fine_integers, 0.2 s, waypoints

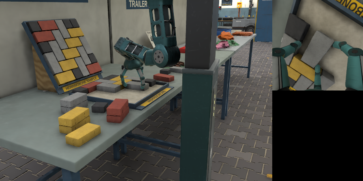R 243 -203 44, -3 -23 -97, 12 97 -23, 100, tips 0 -60 152, 49 29 152, -50 29 152. Base. Camera -264 1046 414, 36 -89 -29, -93 -37 -2
24255,-20324,4378,-1907,-31010,3660,9987,0,-6046,15216,4944,2854,15222,-4950,2858,15216,0,0,0

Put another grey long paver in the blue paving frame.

24039,-22243,4446,-1904,-31016,3671,9818,0,-5738,15217,5003,2915,15186,-4961,2890,15178,0,0,2
